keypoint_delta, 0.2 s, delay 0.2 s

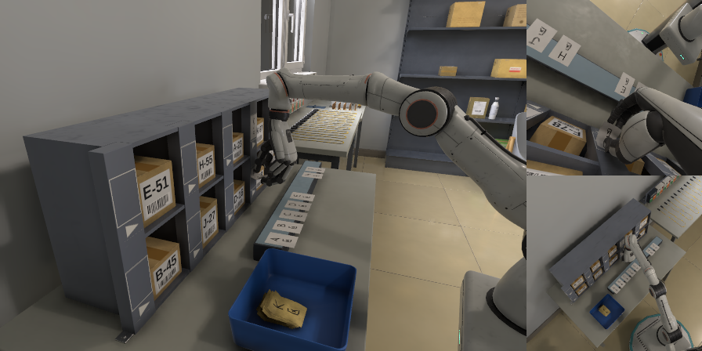R 2 373 989, -59 78 20, 66 61 -43, 27, tips 22 45 176, 34 97 178, 9 89 178, -14 57 92, -30 56 83. Base. Camera 485, 0 36 93, 100 -1 0

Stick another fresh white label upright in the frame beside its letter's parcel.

R502499499497497502503502498t500498500i500499500m500499500r500500500l500500500 B500500500
